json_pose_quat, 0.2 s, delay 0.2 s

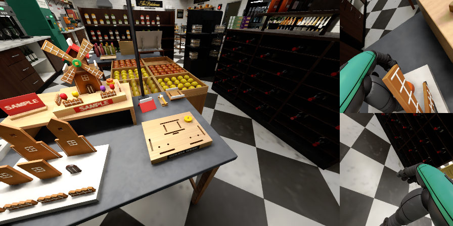R 278 -487 294, 1 0 -100, 78 -62 1, 96, tips 15 -12 123, 21 106 124, 4 106 125, -13 107 122, -28 104 102. L 496 727 73, 0 0 -100, -90 -43 0, 54, tips 15 -12 124, 24 -81 126, 6 -82 126, -10 -40 66, -21 -39 59. Base. Head -4 30. Camera 164 -7 448, 77 -7 -63, -8 -100 1
{"right": {"position": [0.278, -0.487, 0.294], "rotation": [0.002, 0.901, 0.434, 0.002], "gripper": 0.096, "thumb": [0.015, -0.012, 0.123], "index": [0.021, 0.106, 0.124], "middle": [0.004, 0.106, 0.125], "ring": [-0.013, 0.107, 0.122], "little": [-0.028, 0.104, 0.102]}, "left": {"position": [0.496, 0.727, 0.073], "rotation": [0.001, 0.845, -0.535, 0.001], "gripper": 0.054, "thumb": [0.015, -0.012, 0.124], "index": [0.024, -0.081, 0.126], "middle": [0.006, -0.082, 0.126], "ring": [-0.010, -0.040, 0.066], "little": [-0.021, -0.039, 0.059]}, "base": [0.000, 0.000, 0.000], "head": [-0.078, 0.517]}

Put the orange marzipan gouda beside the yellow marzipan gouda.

{"right": {"position": [0.278, -0.487, 0.293]}, "left": {"position": [0.495, 0.727, 0.069], "rotation": [-0.002, 0.845, -0.535, -0.001], "thumb": [0.015, -0.011, 0.124], "index": [0.023, -0.081, 0.126]}}
